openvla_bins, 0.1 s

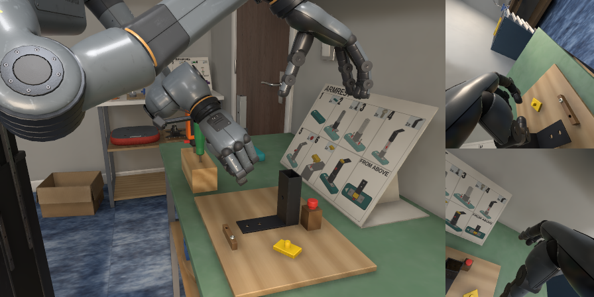R 161 -99 535, 0 95 32, 100 -2 4, 96, tips 17 -13 122, 29 106 124, 6 107 125, -18 107 121. L 34 58 639, 40 83 39, -44 -20 88, 13, tips 18 -26 108, 26 -66 109, 6 -44 75, -13 -40 66. Camera 400, -1 -95 -32

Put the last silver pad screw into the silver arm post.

128 128 128 128 128 128 255 128 128 128 128 128 128 128 128 128 128 128 128 125 144 125 128 128 128 34 128 128 128 128 128 128 128 128 128 128 128 128
